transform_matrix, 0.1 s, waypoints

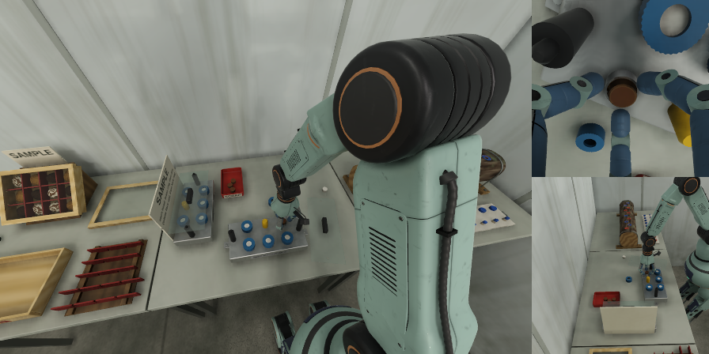R 360 42 883, -1 0 -100, 12 99 0, 33, tips 0 -24 147, 21 12 147, -21 12 147. Base. Camera 48 190 1519, 63 -17 -75, -25 -97 0
matrix: -0.993 0.118 -0.011 0.360 0.118 0.993 -0.001 0.042 0.010 -0.002 -1.000 0.883; gripper: 0.033; thumb: 0.000 -0.024 0.147; index: 0.021 0.012 0.147; middle: -0.021 0.012 0.147
base: 0.000 0.000 0.000

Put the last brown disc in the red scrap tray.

matrix: -0.993 0.119 -0.007 0.360 0.119 0.993 0.008 0.042 0.008 0.007 -1.000 0.884; index: 0.022 0.012 0.147; middle: -0.021 0.013 0.146
